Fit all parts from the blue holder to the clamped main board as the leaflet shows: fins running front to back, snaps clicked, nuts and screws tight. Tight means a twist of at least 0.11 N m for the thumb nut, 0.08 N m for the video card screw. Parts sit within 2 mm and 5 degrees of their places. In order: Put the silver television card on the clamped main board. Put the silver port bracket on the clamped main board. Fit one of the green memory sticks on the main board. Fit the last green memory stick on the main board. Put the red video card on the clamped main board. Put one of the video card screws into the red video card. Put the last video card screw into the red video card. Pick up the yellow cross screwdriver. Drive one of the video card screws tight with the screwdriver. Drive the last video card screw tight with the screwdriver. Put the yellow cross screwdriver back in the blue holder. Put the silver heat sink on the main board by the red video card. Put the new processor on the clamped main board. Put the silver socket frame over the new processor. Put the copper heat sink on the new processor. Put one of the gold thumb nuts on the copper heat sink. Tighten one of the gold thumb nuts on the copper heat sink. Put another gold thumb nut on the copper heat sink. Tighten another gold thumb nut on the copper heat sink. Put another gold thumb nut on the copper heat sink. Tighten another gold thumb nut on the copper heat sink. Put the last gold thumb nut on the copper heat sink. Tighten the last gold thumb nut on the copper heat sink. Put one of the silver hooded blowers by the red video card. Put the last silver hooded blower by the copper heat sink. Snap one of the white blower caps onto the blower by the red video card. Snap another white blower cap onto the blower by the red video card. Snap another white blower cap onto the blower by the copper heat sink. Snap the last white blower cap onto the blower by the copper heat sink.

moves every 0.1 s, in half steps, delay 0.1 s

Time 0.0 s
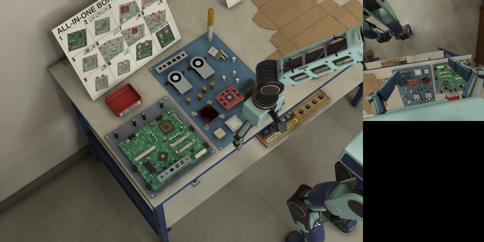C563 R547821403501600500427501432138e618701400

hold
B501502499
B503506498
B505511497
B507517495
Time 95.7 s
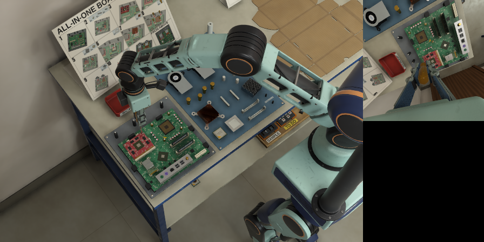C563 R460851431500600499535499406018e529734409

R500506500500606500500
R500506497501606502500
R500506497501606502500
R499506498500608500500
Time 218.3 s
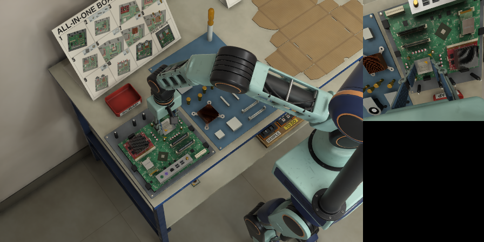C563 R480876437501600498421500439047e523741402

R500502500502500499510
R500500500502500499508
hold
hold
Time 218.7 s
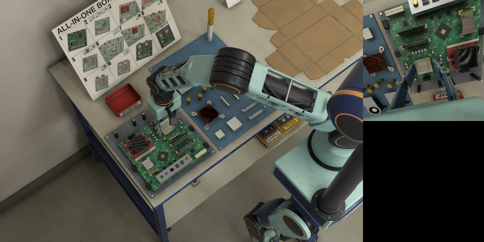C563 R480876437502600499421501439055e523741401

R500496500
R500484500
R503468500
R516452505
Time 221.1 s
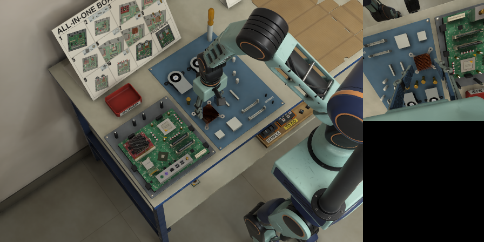C563 R516870450501600500421500438066e539724414

R502530499
R500532500
R500524500
R500512500
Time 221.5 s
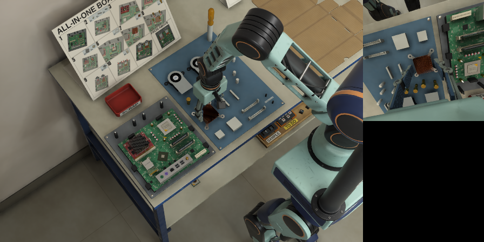C563 R516876450501600500422500437066e537728417

R500504500
R500502500499500498500
hold
R502500499500500500479
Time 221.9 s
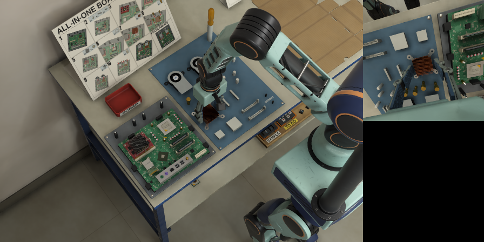C563 R516878450501600499422500437066e536729418

hold
hold
hold
hold
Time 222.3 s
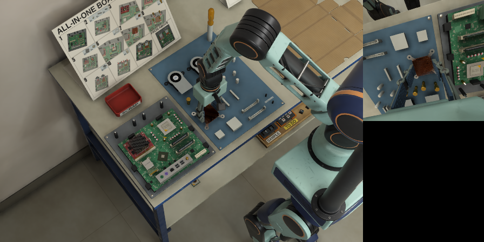C563 R516878450501600499422500437053e536729418

hold
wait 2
R500482500
R498460501
R492436499
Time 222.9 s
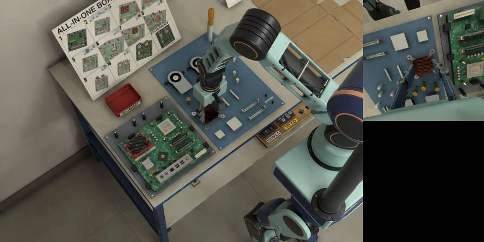C563 R516877450501600499422500437053e537728417

R481426492
R451442482
R424466473500502500500
R403486466
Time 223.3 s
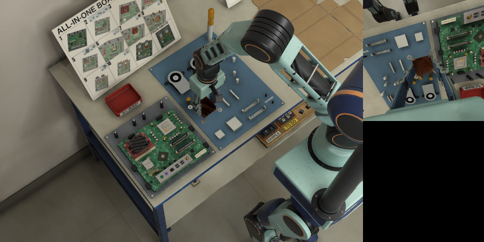C563 R511863448501600499422500437053e541721409

R398494463
R401498463498502501500
R413504466e464536472
R436516476
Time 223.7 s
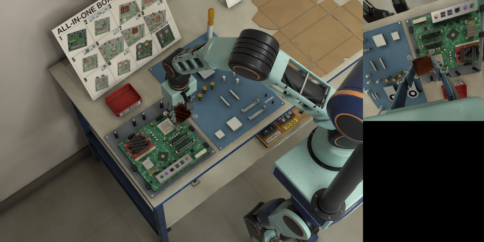C563 R490861440502600499421501439053e533727401

R462524486
R486522495
R496514498
R500508500
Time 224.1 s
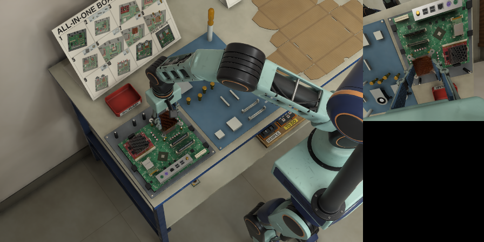C563 R480866437502600499421501439053e527734399

hold
hold
R500498500
hold
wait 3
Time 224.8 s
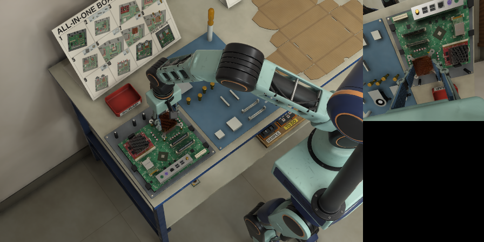C563 R480867437501600499421500439053e527735399

hold
R500500500
R502502499503500500500
R502506499
R502508499
R500510500
